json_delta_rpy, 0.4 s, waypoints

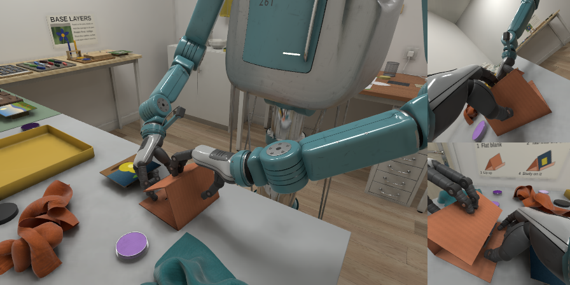R 420 -77 16, -8 65 -76, 99 11 0, 38, tips 16 11 125, 15 83 125, 6 44 74. L 405 9 71, 14 -50 -86, -23 82 -52, 62, tips 15 -9 124, 21 -86 125, 4 -87 125. Base. Camera 715 365 420, -64 -61 -47, -70 71 2

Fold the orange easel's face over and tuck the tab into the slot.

{"right": {"position": {"x": -0.6, "y": 0.1, "z": -10.1}, "rotation": {"roll": -0.7, "pitch": -0.2, "yaw": -0.3}, "grip": 0.24, "thumb": {"thumb_x": -6.3, "thumb_y": 7.3, "thumb_z": -1.2}, "index": {"index_x": -2.5, "index_y": 4.2, "index_z": -0.8}, "middle": {"middle_x": 0.0, "middle_y": 0.0, "middle_z": -0.8}}, "left": {"position": {"x": 2.2, "y": -17.2, "z": -17.5}, "rotation": {"roll": 16.0, "pitch": 4.6, "yaw": 0.6}, "grip": 0.61, "thumb": {"thumb_x": -0.2, "thumb_y": 0.2, "thumb_z": 0.0}, "index": {"index_x": 0.0, "index_y": 3.0, "index_z": 1.0}, "middle": {"middle_x": 0.0, "middle_y": 4.9, "middle_z": 1.0}}}
